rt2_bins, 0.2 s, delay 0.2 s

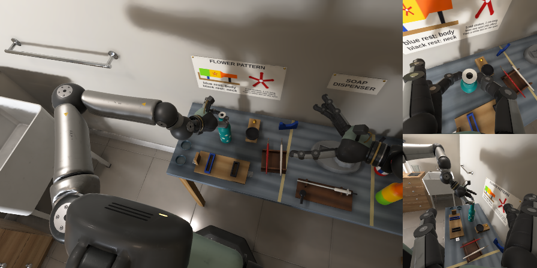R 493 -215 407, 20 96 -18, 97 -18 14, 126, tips 0 -76 145, 23 98 133, 0 74 147, -23 98 133. L 583 82 204, 70 -26 -66, -35 -93 -1, 23, tips 0 20 145, 23 -88 141, 0 -20 146, -23 -84 143. Base. Camera 115 -157 1050, 38 30 -88, 37 -92 -15

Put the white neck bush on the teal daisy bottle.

0 128 128 128 128 128 128 0 128 128 128 128 128 128 128 128 128 128 128 128 128 128 128 128 128 128 175 128 149 134 128 131 130 128 108 134 128 133 130 128 128 128
